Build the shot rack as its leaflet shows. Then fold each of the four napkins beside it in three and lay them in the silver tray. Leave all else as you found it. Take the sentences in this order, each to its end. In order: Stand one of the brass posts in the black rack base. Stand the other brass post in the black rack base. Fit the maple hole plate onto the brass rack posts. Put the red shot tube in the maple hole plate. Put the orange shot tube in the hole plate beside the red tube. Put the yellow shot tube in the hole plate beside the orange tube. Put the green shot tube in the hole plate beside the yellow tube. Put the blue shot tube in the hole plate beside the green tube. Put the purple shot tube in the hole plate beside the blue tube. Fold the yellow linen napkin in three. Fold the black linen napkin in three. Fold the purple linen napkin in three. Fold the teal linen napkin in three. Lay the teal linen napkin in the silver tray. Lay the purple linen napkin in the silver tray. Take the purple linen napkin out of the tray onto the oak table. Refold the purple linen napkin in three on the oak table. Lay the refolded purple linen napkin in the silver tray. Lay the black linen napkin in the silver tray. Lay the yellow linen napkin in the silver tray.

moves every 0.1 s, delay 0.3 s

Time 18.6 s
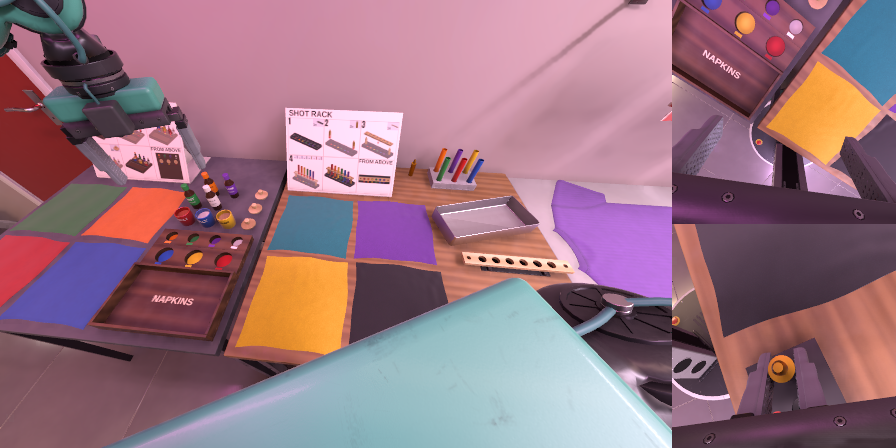C550 R583645279447582521536500593019e639522225 L423560330500600499595500533110e356518266

hold
R500497499
R500494499
R500493498
R500493498
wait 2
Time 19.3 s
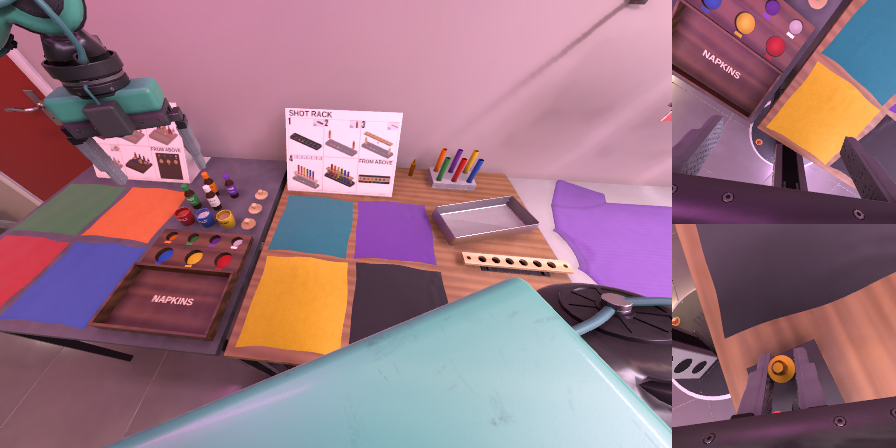C550 R583644279447582520536500593019e638520224 L423560330500600499595500533110e356518266

R500501500
R500502499
R500504499
R500504499
R499505499
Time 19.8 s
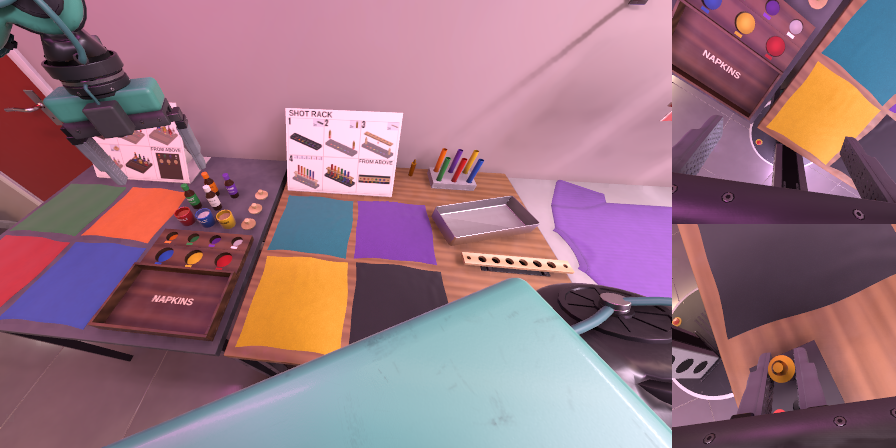C550 R583642279447582521536500593019e638519223 L423560330500600499595500533110e356518266

R499505499
R500504499
R500504499
R500504498
R500506499
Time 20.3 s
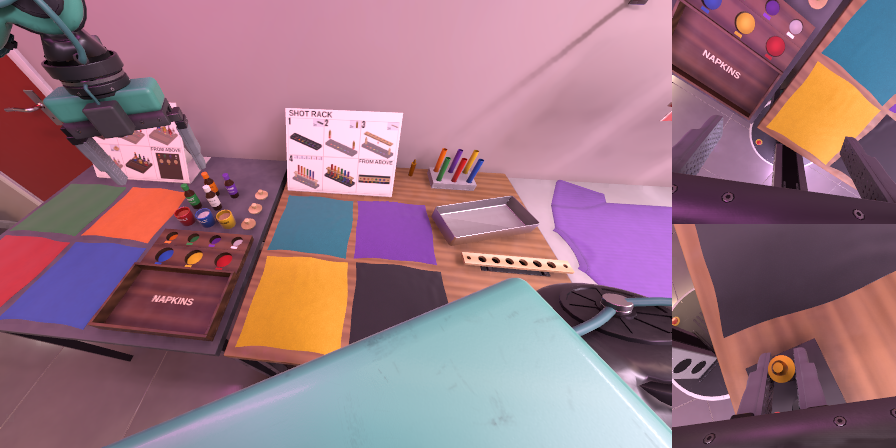C550 R583645279447582521536500593019e639522225 L423560330500600499595500533110e356518266

R500507499
hold
R500508499
hold
hold
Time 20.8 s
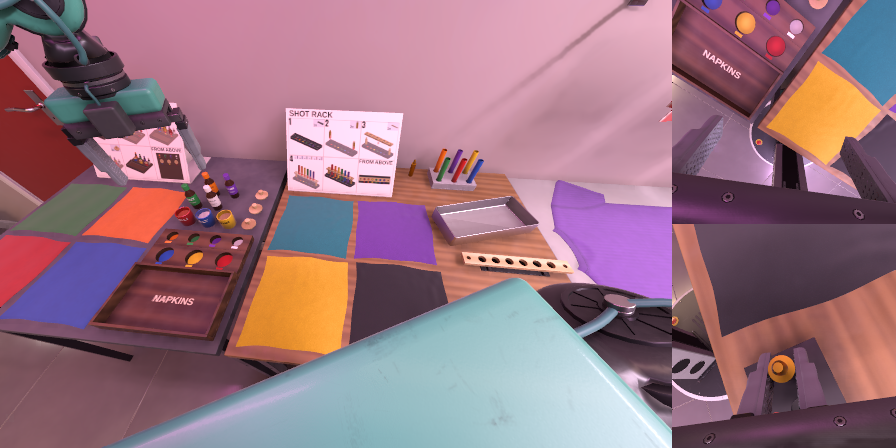C549 R583646279447582521536499593019e640523225 L423560330500600499595500533110e356518267

R500505499
R500503499
R499501499
R499499499
R499498499
hold
R500498498
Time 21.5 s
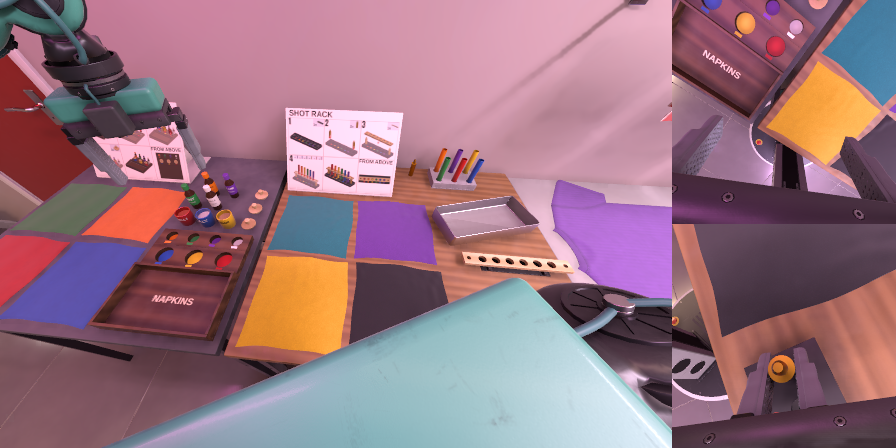C550 R583646279447582521536500593019e640522225 L423560330500600499595500533110e356518267

hold
hold
hold
R499498499
hold
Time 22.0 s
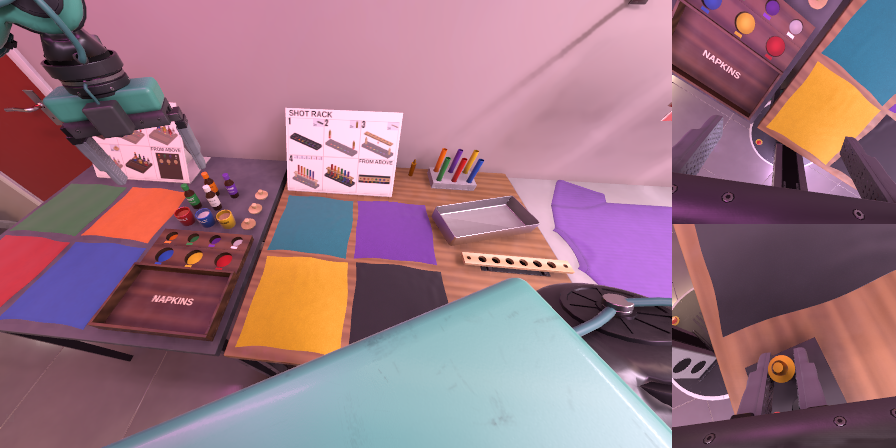C550 R583646279447582521536500593019e639522225 L423560330500600499595500533110e356518266

R500498499
hold
hold
hold
hold
R499496499
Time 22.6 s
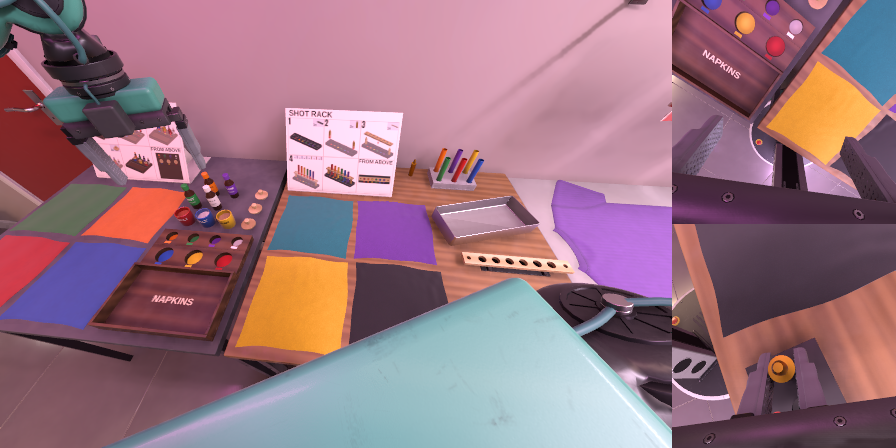C550 R583645279447582521536500593019e639522225 L423560330500600499595500533110e356518266

R499492499
R500490499
R501488498
R504486498
R507484498
R508484498e488488488
R507485498e490486495
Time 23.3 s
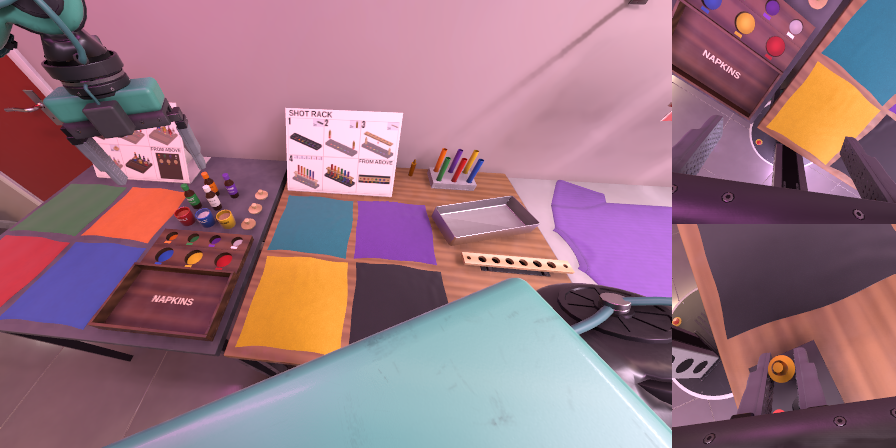C550 R583642279447582520536500593019e637519223 L423560330500600499595500533110e356518266

R505491499e494491499
R501497499e498498501
R496505500e505504507
R493510500
R491512499
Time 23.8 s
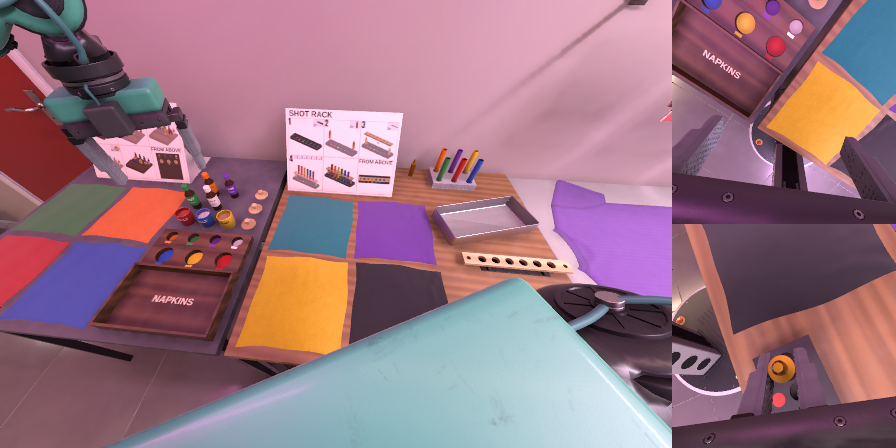C550 R587635278447582520536500593019e632512217 L423560330500600499595500533110e356518267

R491511499
R494509499
R498506499
R500503499
hold
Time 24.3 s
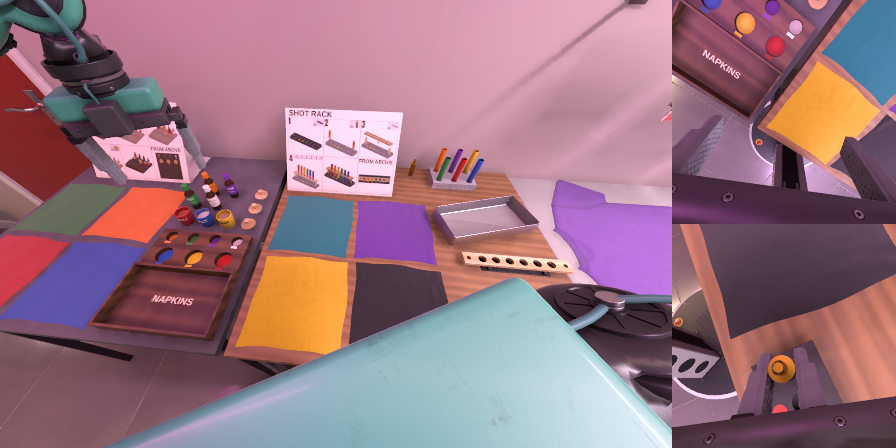C550 R583640279447582521536500593019e636516223 L423560330500600499595500533110e356518266

hold
R500499499
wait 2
R500501499
R500502499
R500503499
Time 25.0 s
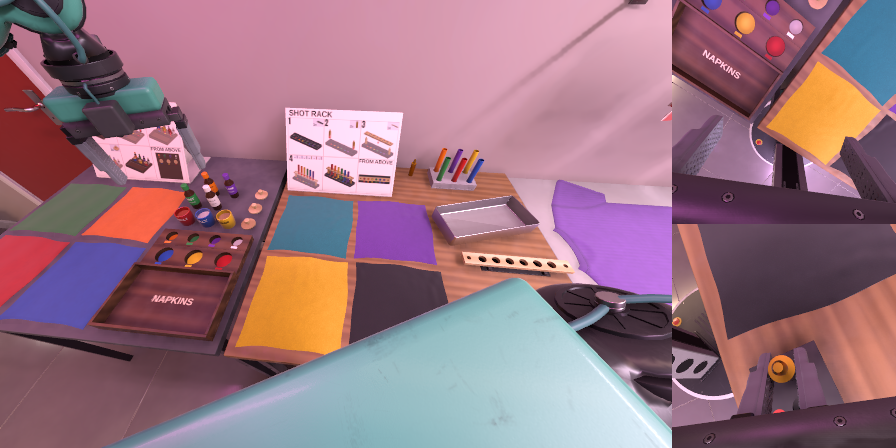C550 R583642279447582521536500593019e638517225 L423560330500600499595500533110e356518266

R500503498
R499503498
R499503499
R500503499
R500502499
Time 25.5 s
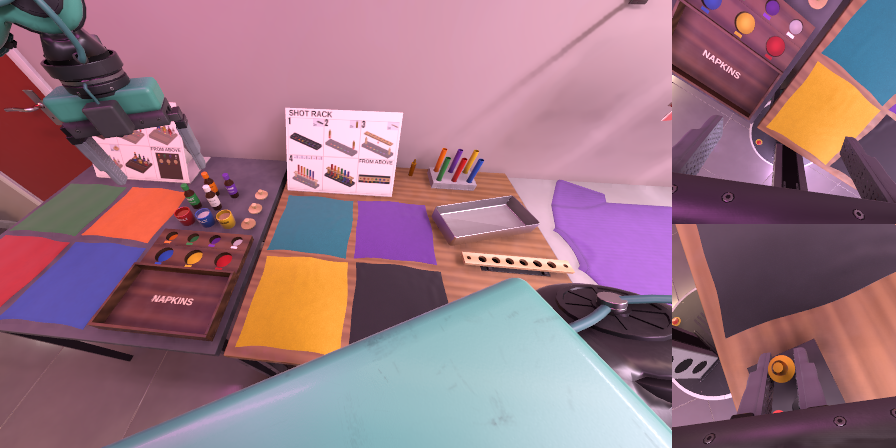C550 R583644279446582521536500593019e639519226 L423560330500600499595500533110e356518266

hold
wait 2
R500500499
R500501499
R500502499
R499502499
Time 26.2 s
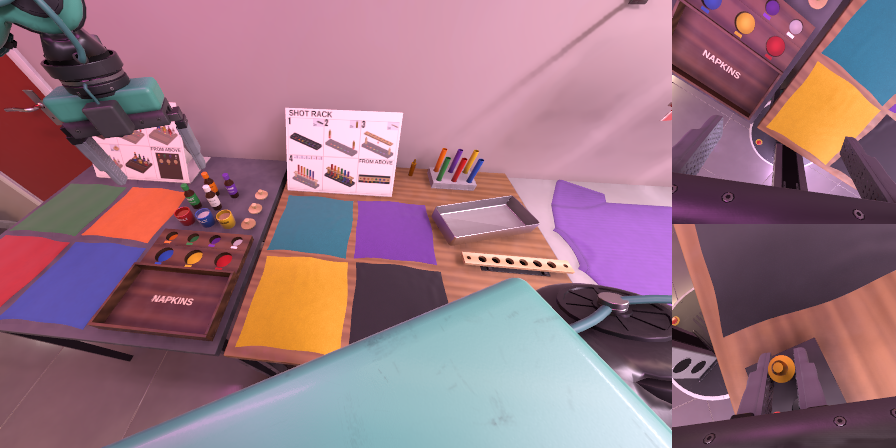C550 R583645279447582521536500593019e640520228 L423560330500600499595500533110e356518266

R499502499
R500503499
R500504499
hold
hold
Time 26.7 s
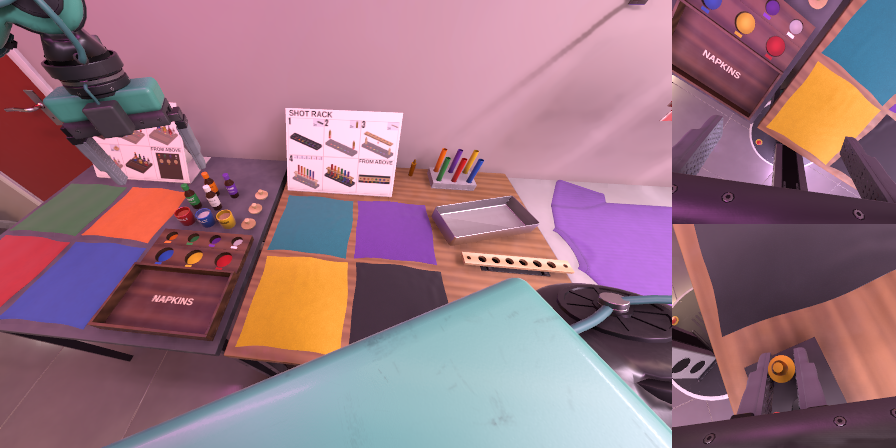C549 R583646279447582521536500593019e640521228 L423560330500600499595500533110e356518267

R499503499
R499501499
hold
R500499499
hold
R499498499
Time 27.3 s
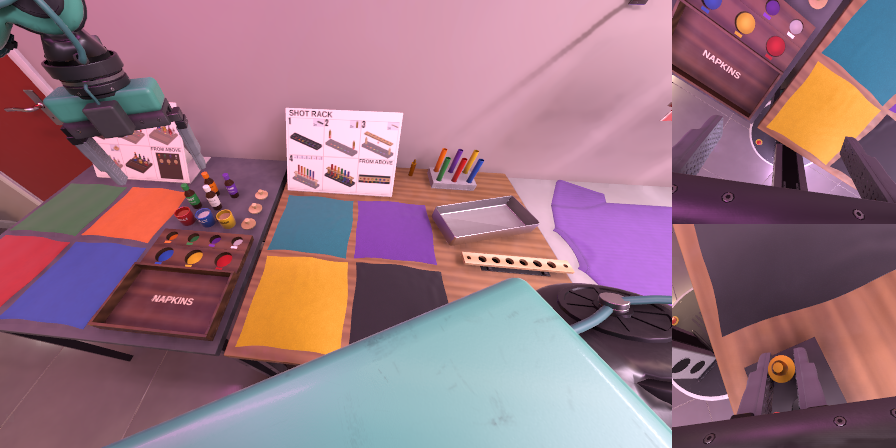C550 R583646279447582521536500593019e640521228 L423560330500600499595500533110e356518267

hold
hold
R500499499
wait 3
R500498499
hold
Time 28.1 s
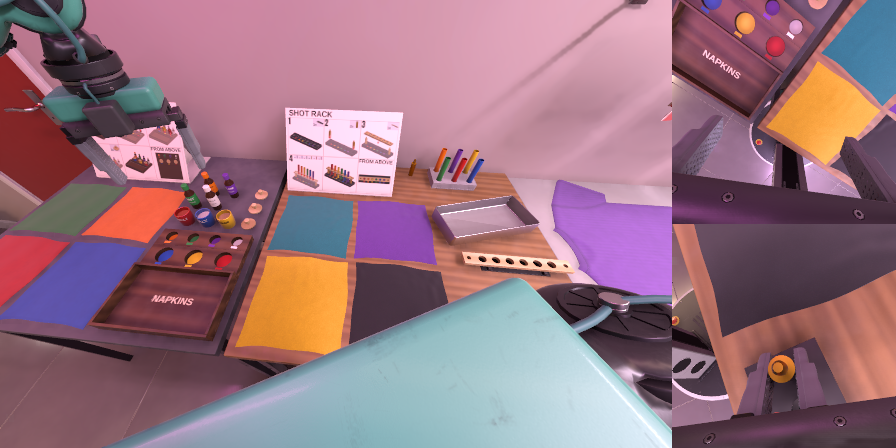C550 R583646279447582521536500593019e640521228 L423560330500600499595500533110e356518266

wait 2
R499501499
R499502499
R500503499
R500506499
R500508499
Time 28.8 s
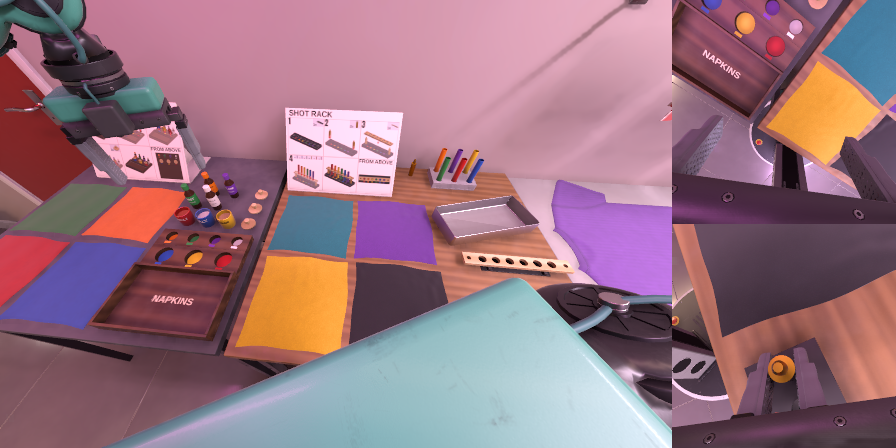C550 R583646279447582521536500593019e640521228 L423560330500600499595500533110e356518266

R500510499
R500512499
R500514499
hold
hold
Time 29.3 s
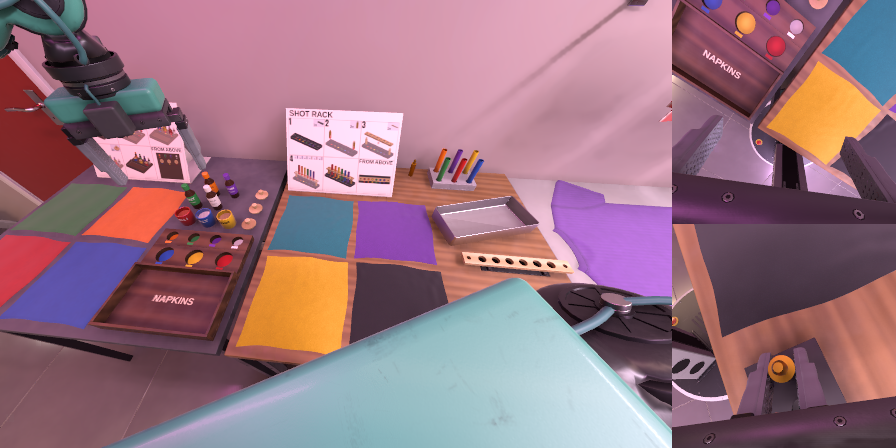C549 R583646279446582521536499593019e641522228 L423560330500600499595500533110e356518267

hold
R501509499
R501506499
R501503499
R501501499
R501498498
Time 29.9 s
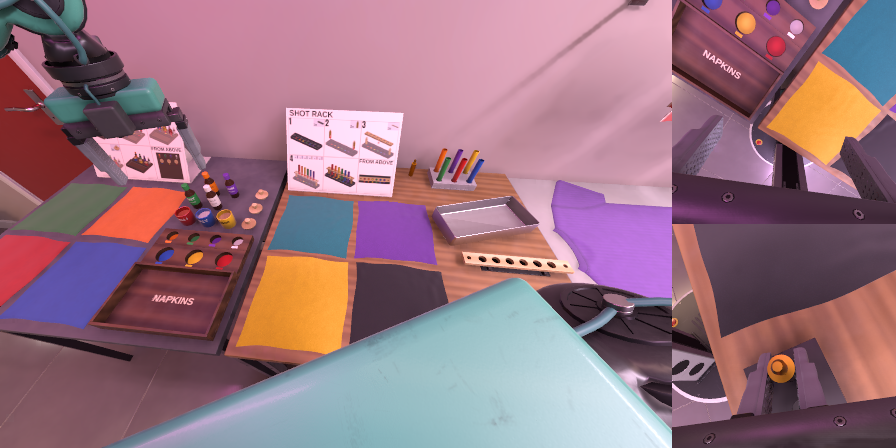C549 R583647279446581521536499593019e641523227 L423560330500600499595500533110e356518267

R501497498
R500496499
R500496499
hold
hold
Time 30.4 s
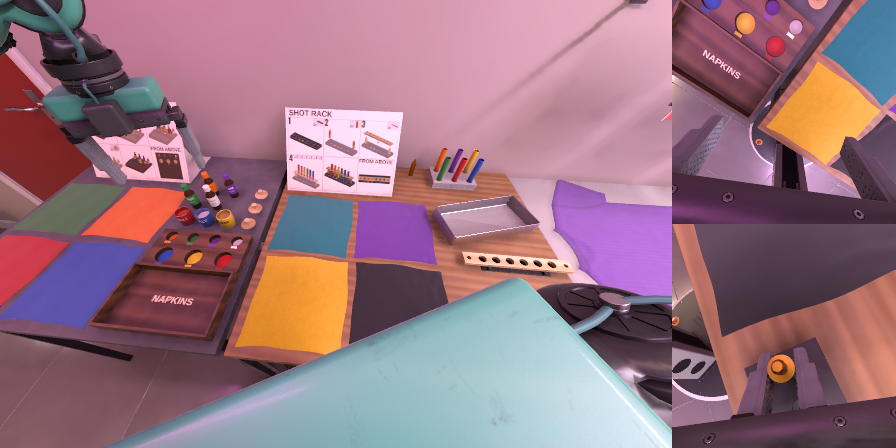C550 R583646279446582521536500593019e640521228 L423560330500600499595500533110e356518266

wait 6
R501500499
hold
hold
hold
R501500499
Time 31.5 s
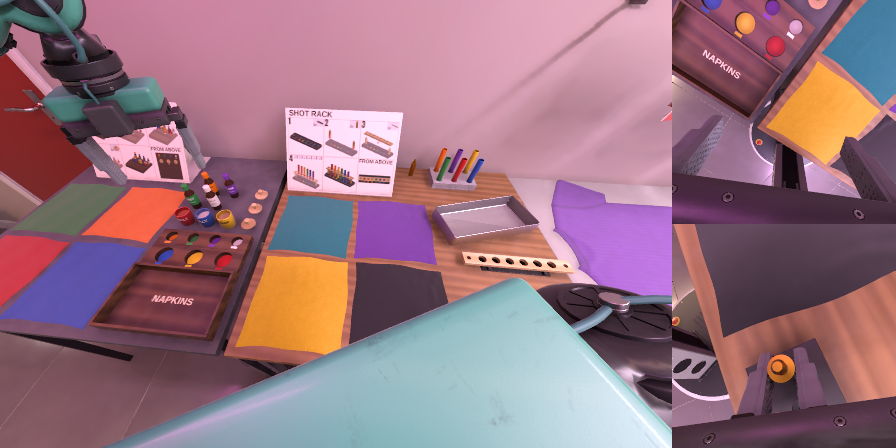C550 R583645279446582521536500593019e640521227 L423560330500600499595500533110e356518266

R501502499
R501503499
R501503499
hold
R500502499
hold
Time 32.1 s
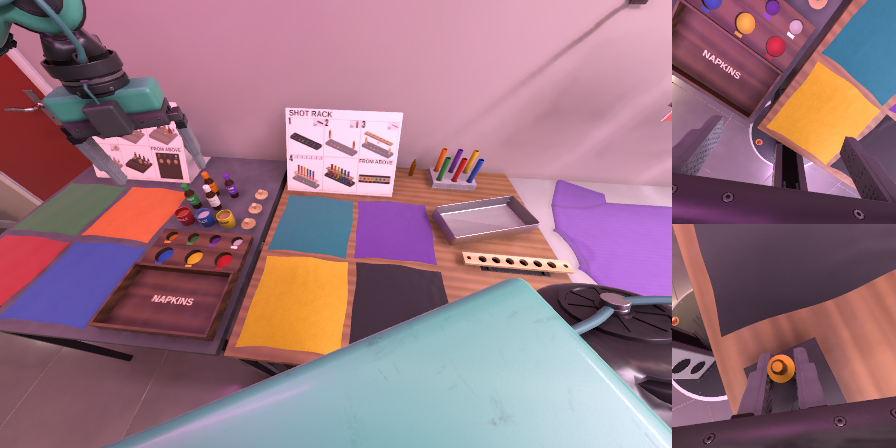C550 R583647279446582521536500593019e640522228 L423560330500600499595500533110e356518266

hold
R500502499500500500519
hold
R500502498
R500500498
hold
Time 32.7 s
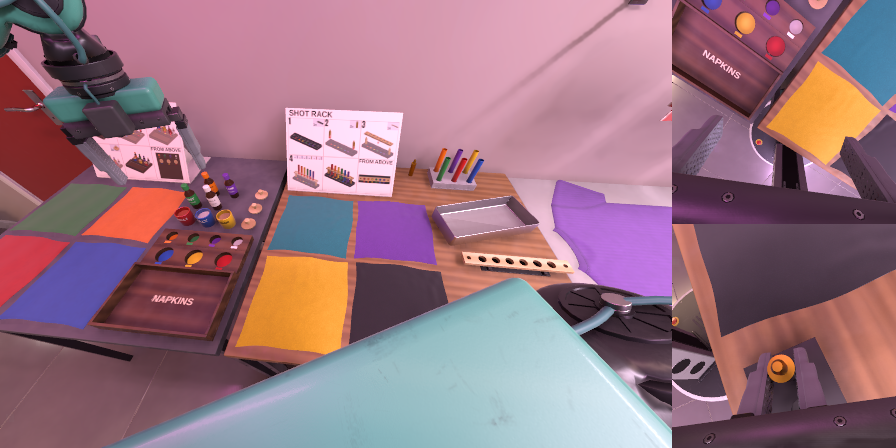C550 R583647279446582521536500593025e640522228 L423560330500600499595500533110e356518267

hold
hold
R501492499500500500503
R504483498
R507472497
R507464499
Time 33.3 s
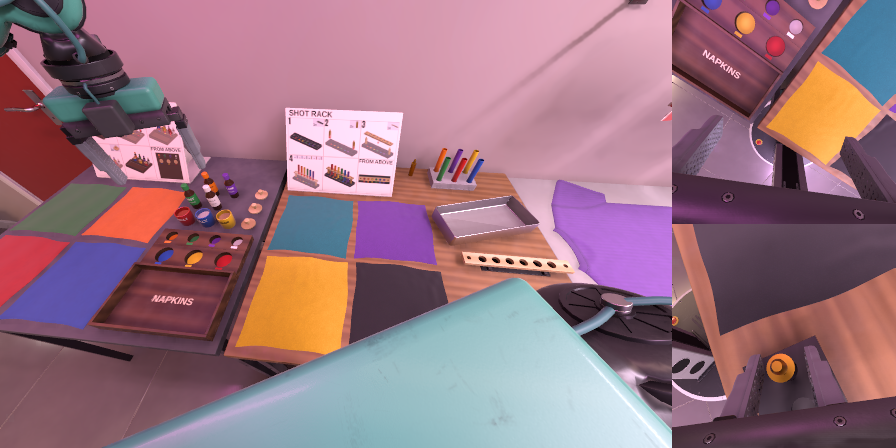C550 R583647279446582521536500593038e641523228 L423560330500600499595500533110e356518266

R507464510
R506469524
R504478535
R502486541
R501489544
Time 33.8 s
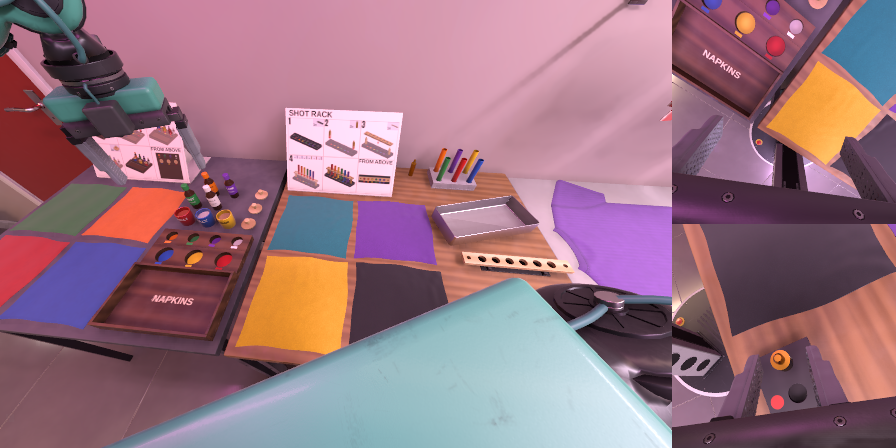C549 R587632281447582521536500593041e631511218 L423560330500600499595500533110e356518267

R500488544
R500488543501500501500
R500488543
R501489544
R500489544
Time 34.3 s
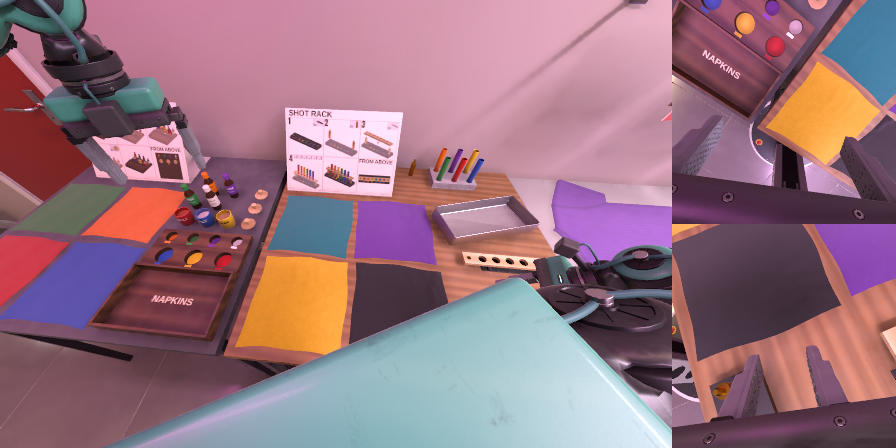C550 R588624302446582520536500593041e635510230 L423560330500600499595500533110e356518266

R499489544501502500500
R498490544501505501500
R497491544501509501500
R495492544501512500500
R493493542501514500500
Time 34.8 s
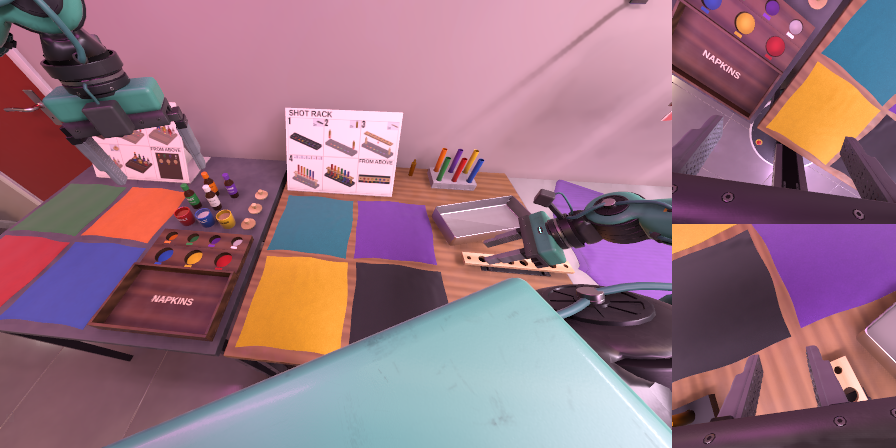C550 R589618327446581521536500593041e641514246 L423560330500600499595500533110e356518266

R492495538501516500500
R492496534501517500500
R493496532501517500500
R494497531501517500500
R493497531501517500500
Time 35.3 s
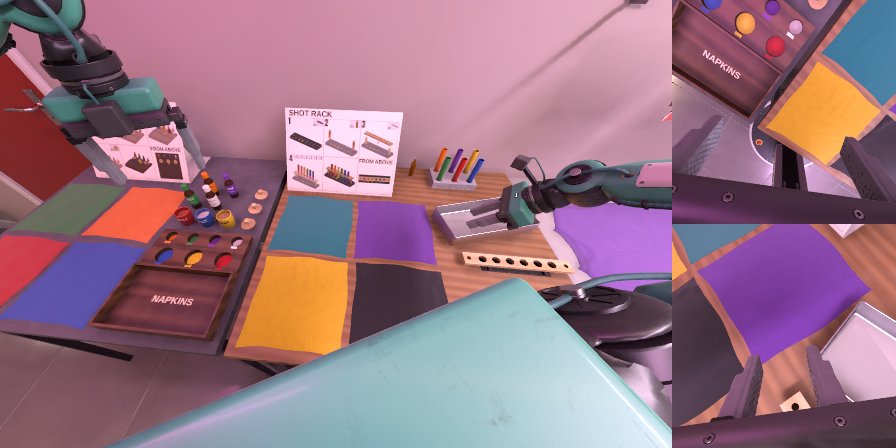C550 R587614351451581533556500583041e641514263 L423560329500600499595500533110e356518266

R493497531501517500500
R493497531501517500500
R493497530501517500500
R493497530501517500500
R494496530501516500500
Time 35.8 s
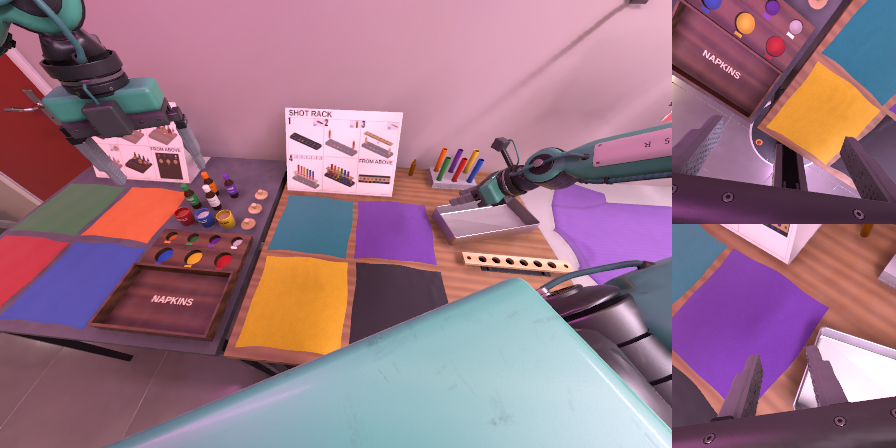C550 R584613369464580547579499561041e631503283 L423560329500600499595501533110e356518266

R494497530501516500500
R494497530501517500500
R494498530501516500500
R495499528501514500500
R496501525500512500500e466502526
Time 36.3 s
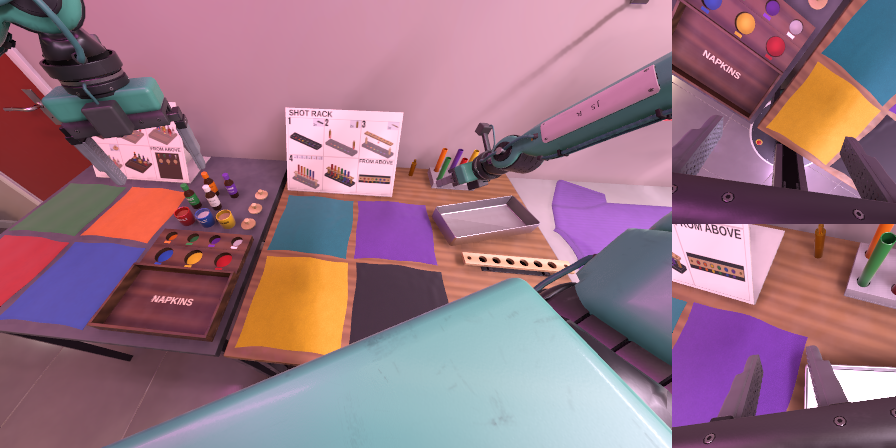C550 R581612387480580557594499533041e608491305 L423560329500600499595500533110e356518266

R497502525500511500500e479507521
R497506530501510500500e486515523
R497510536501510500500e487521526
R498515539500509500500e487526529
R499519539500507500500e488530529
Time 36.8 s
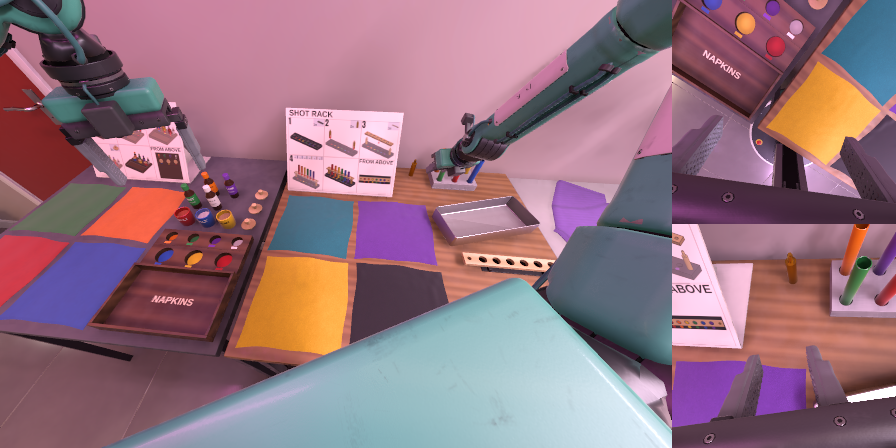C550 R579612403495579561600500508041e589490320 L424560329500600499595500533110e356518266

R499520538500505500500e489531527
R500519535501505500500e490532525
R500514527501504500500e492526519
R500509518e494519513
R500504509e497512508
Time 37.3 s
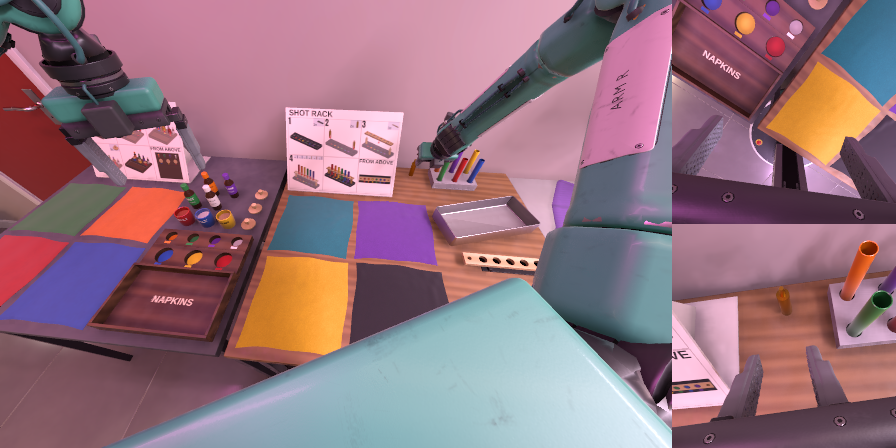C550 R578621424504579561600500494041e583503334 L423560329500600499595500533110e356518265

Re498506504
Re498503502
R500498499e496502502
Re495502503
hold
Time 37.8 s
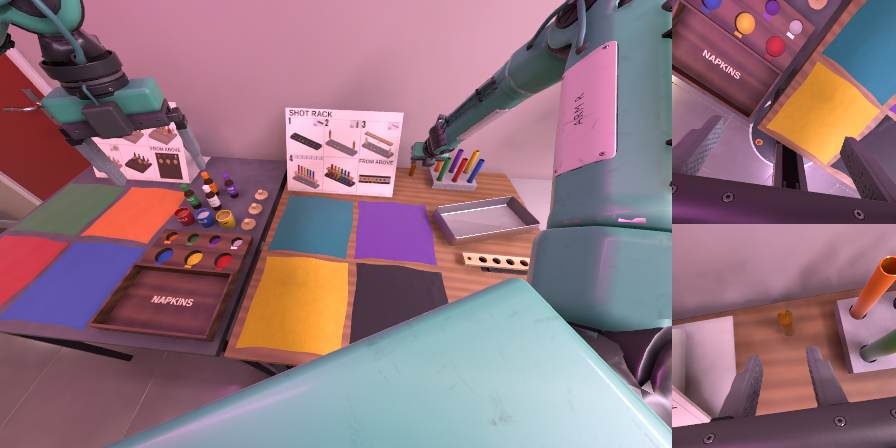C550 R578626433506579561600500490041e581511340 L424560329500600499595500533110e356518265

hold
hold
R500503498e495506502 L500503498e500506502
R500510498e495513502 L500511498e500513502
R500516498e495519502 L499517499e501519502
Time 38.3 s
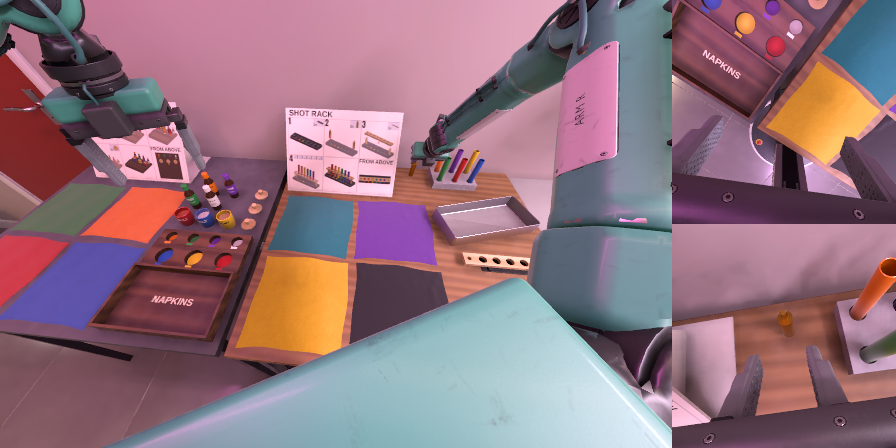C550 R578626433506579561600500490041e581511340 L423560329500600499595500533110e356518265

R500516499e495519502 L499516500e501519502
R500511499e495514502 L500511499e501513502
Re496506502
R499499498500501500500
hold
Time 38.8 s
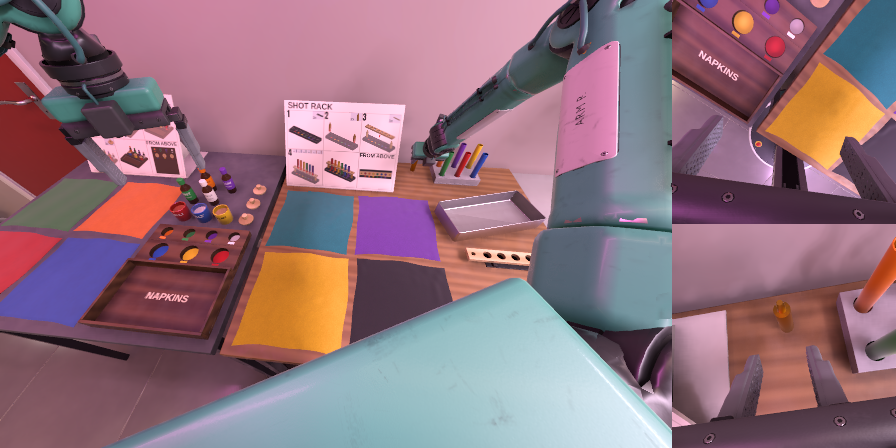C550 R578626433506579561600500490041e581511340 L423560329500600499595500533110e356517265

hold
L499500499
R500500498 L499501499
R500506498e498509502 L499507498e500509502
R500515498e498518502 L500515498e500517502
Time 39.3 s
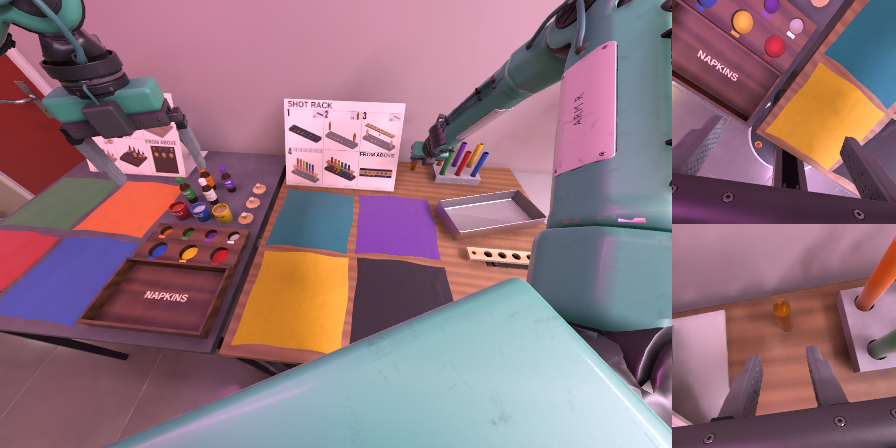C550 R578626433506579561599500490041e581511340 L424560329500600499595500533110e356518265

R500521498e497523502 L500520499e501522502
R500520499e496522502 L500520500e501522502
R500515499e494518501 L499516499e501519501
R500506498e493510502 L499508498
hold
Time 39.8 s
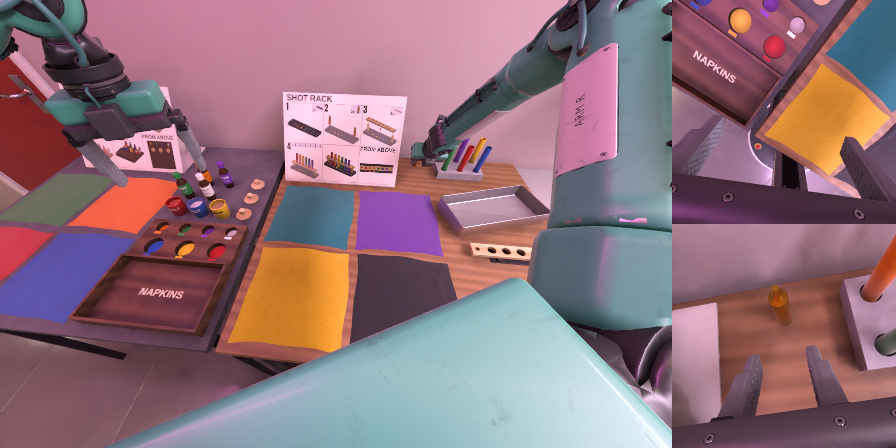C550 R578627433506579561599500490041e582512340 L423561329500600499595500533110e356518266

hold
L500500498
hold
R499500499500500500495
R500500502e495505504
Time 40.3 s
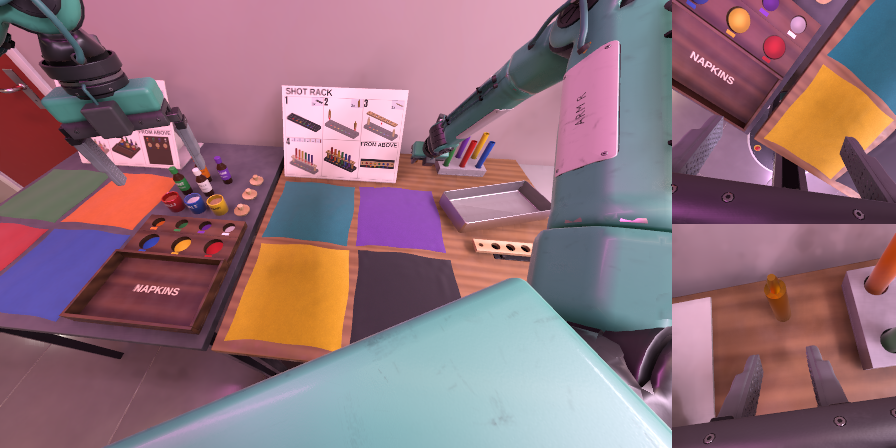C550 R578626433506579561599500490041e581511340 L423560329500600499595500533110e356518266

R501500506e495507505
R501501511e494509506
R501501516e494513508 L500499499
R502501518
R502502520
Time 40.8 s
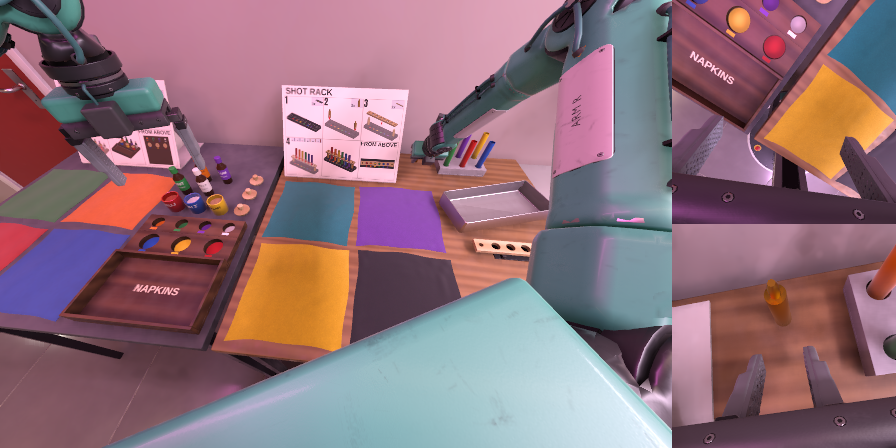C550 R578626436506579561599500490036e581512341 L423560329500600499595500533110e356518265

R502501520500499500500e526529503
R503501519e526531502
R503500515e515525503
R501500510e505517503
R499498505
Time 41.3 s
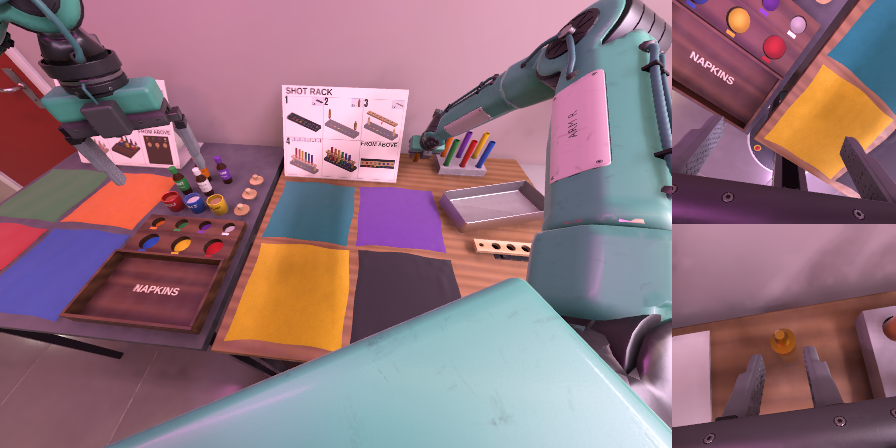C550 R580628447506579561600500490036e586522343 L423560329500600499595500533110e356518265

hold
hold
hold
hold
hold
hold
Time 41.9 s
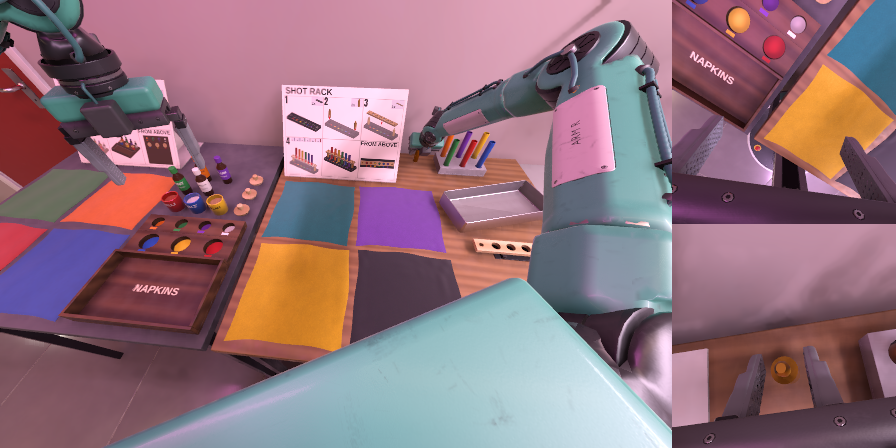C550 R581628451506579561600500490036e591529343 L423560329500600499595500533110e356518265

R499498498
hold
R499498498
R499498498
hold
hold
R501498498
R502498498
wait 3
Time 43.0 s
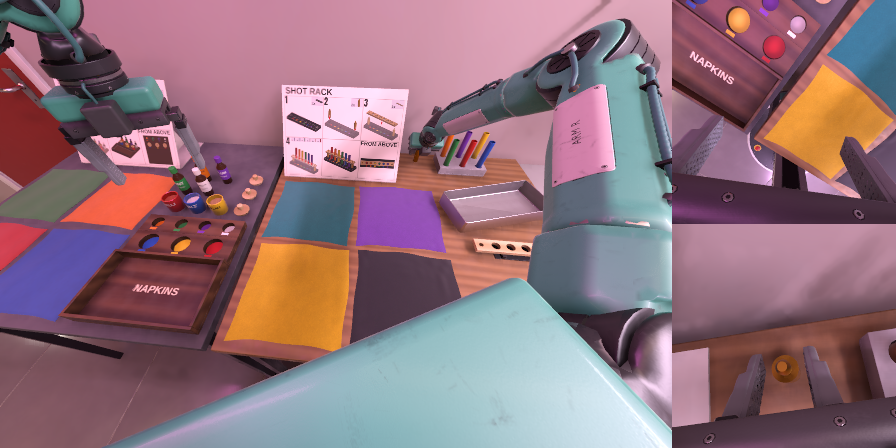C550 R581628451506579561600500490036e591528343 L423560329500600499595500533110e356518265

R499499499500500500464
hold
hold
hold
hold
hold
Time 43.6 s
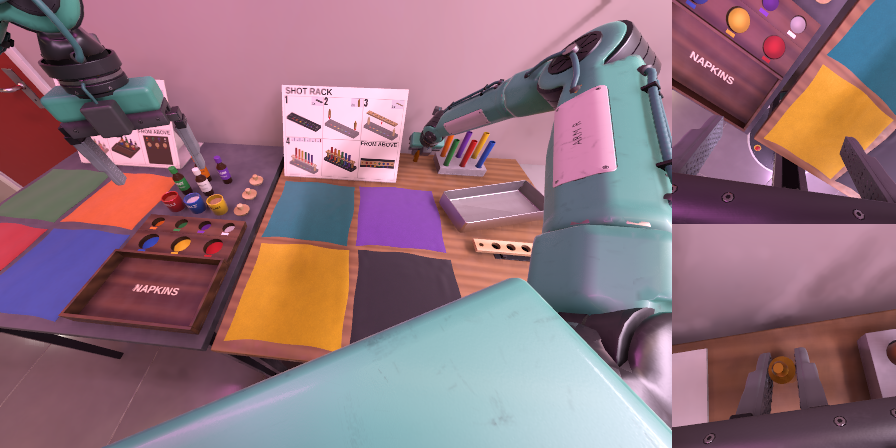C550 R581628451506579561600500490019e591529343 L423560329500600499595500533110e356518265

R500490497
R499481495
R499468493
R499460489
R499460479
R499466468e518473478
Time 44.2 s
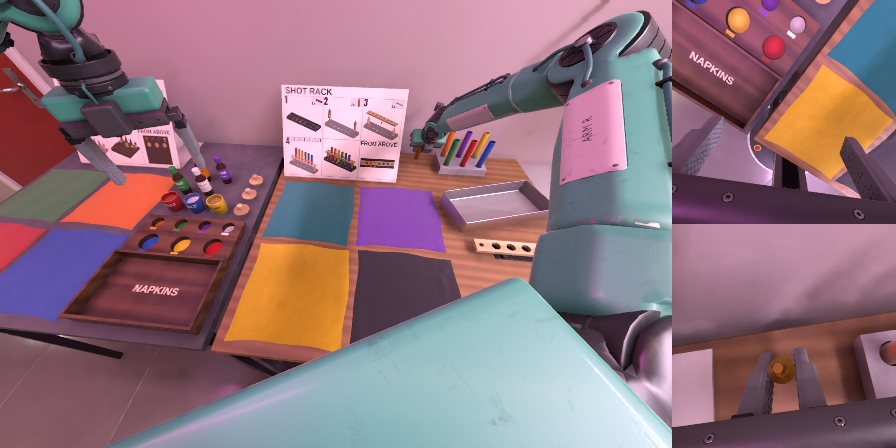C550 R581624450506579561600500490019e592526342 L423560329500600499595500533110e356518265

R499475460e519474475
R499482455e517476475
R500485453e517478474
R501486453500499500500
R504488453500497500500
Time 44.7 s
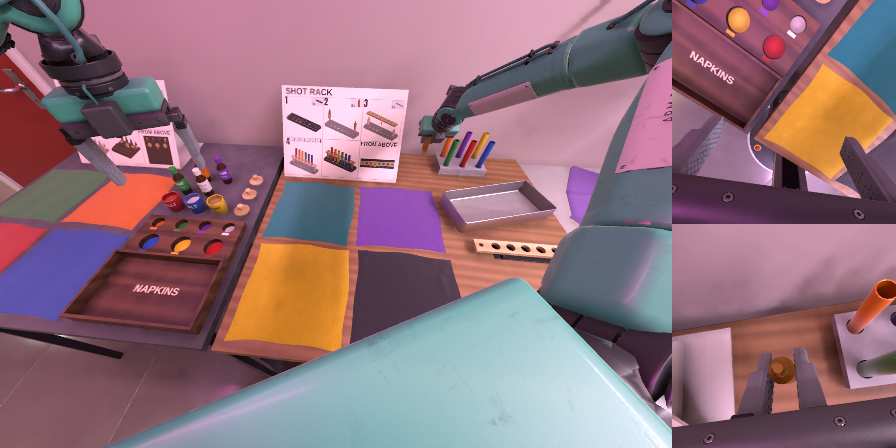C550 R580607435506579561600500490019e601512330 L423560329500600499595500533110e356518265

R508490453500495499500
R513491454500492500500
R516493455500490500500
R519495456500489500500e517489462
R520497458499488500500e506482465
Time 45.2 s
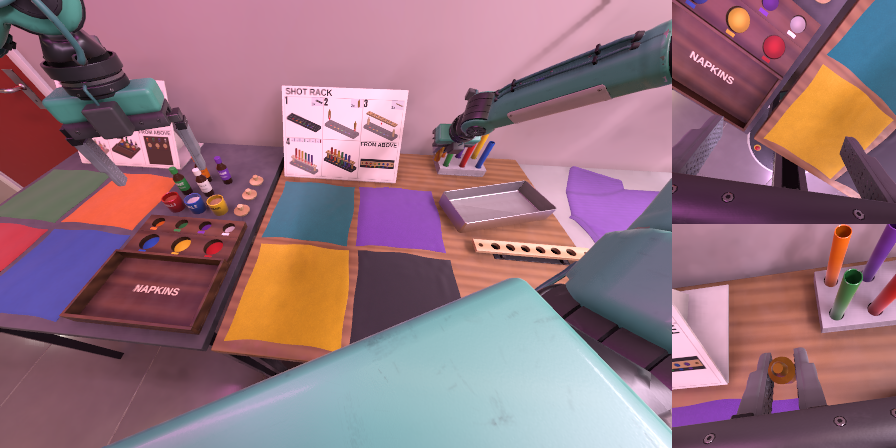C550 R582601410503579562600500496019e614503312 L423560329500600499595500533110e356518266

R517497464499489500500e494477475
R514498471500491500500e478469489
R514499475500492500500e453457505
R516498471500491499500e441456511
R518495464500489499500e461470499
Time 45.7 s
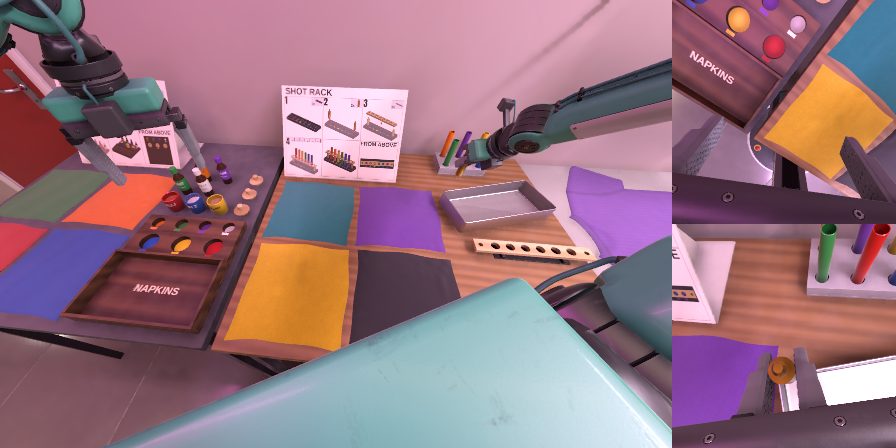C550 R591599390490579561599500517019e622495291 L423560329500600499595500533110e355518266

R521495458500488500500e491486483
R523496456500487501500e509495474
R523497457500486501500e515499470
R522497458500486500500e517502468
R522497458500487499500e513502471
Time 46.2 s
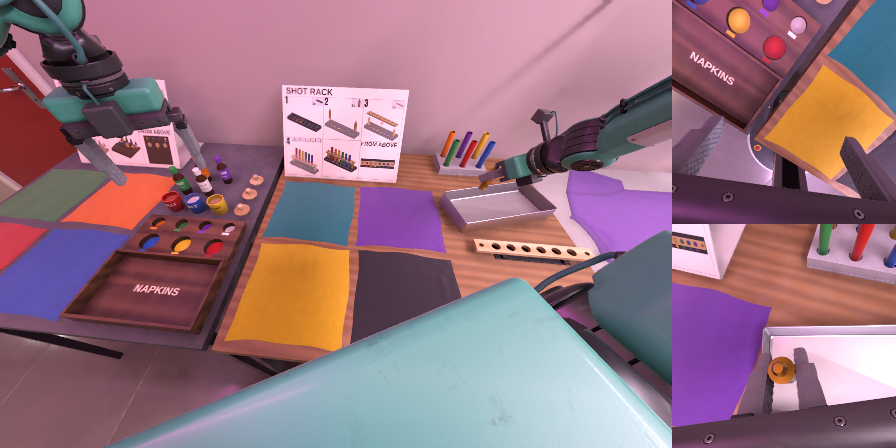C550 R601598371478579558593500536019e605479288 L423560329500600499595500533110e356518266

R522498458500487500500
R522500458499488500500
R524502459499488500500
R525503460500489499500e505503488
R526505460500490499500e507505490
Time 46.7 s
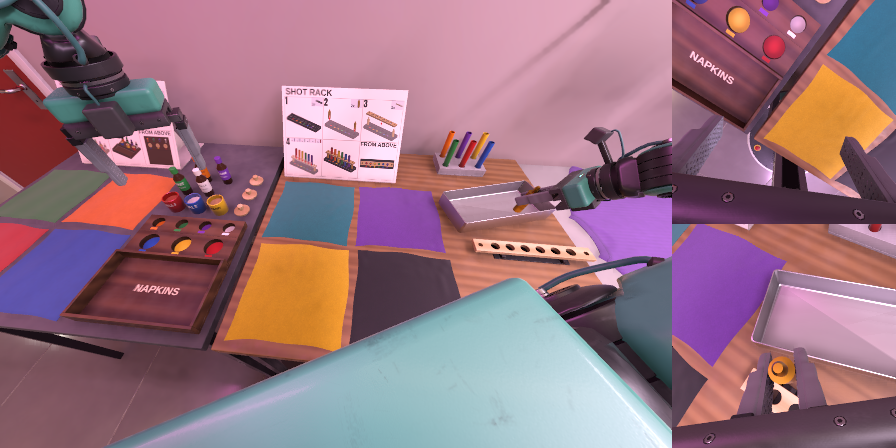C550 R613598348464578551582500558019e612479271 L423560329500600499595500533110e356518266

R526506460500490500500e509506491
R526507461500491500500e511508492
R527509461500491499500e511509492
R526509461500491499500e511510493
R526508461500491499500e512511493
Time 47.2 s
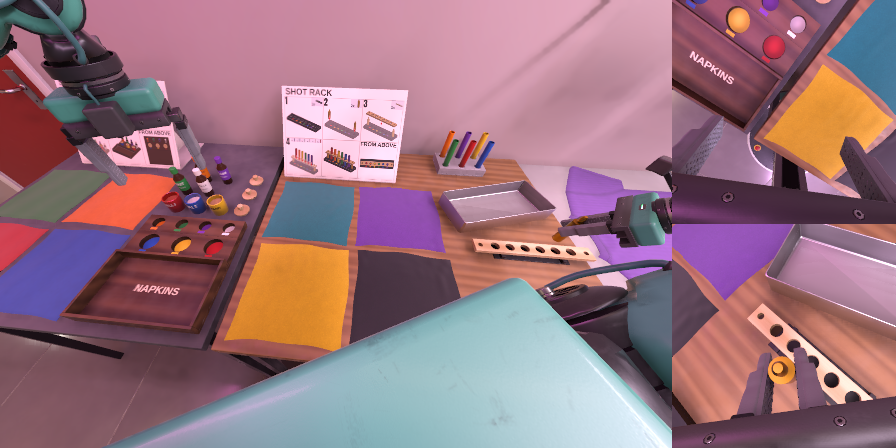C550 R626600326455579543569500572019e615480263 L423560329500600499595500533110e356518266

R527508461500491499500e512512494
R527509460500491500500e513513495
R527509460499491500500
R527509461499491499500
R527509461500490499500
